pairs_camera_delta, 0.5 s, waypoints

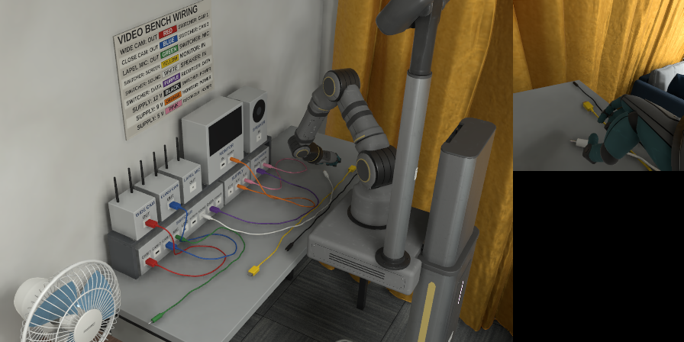R 247 -25 2185, 2 35 94, 100 2 -3, 12, tips 14 22 91, 14 56 91, 5 37 61. Base. Camera 1174, 0 -85 -52

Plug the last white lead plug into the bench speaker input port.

position x=-2 y=+27 z=-16 rotation rx=-0.1 ry=+0.2 rz=-0.1 grip=-1 thumb thumb_x=+0 thumb_y=+0 thumb_z=+0 index index_x=+0 index_y=+0 index_z=+0 middle middle_x=+0 middle_y=+0 middle_z=+0 | base forward=+0 left=+0 turn_left=+0.0
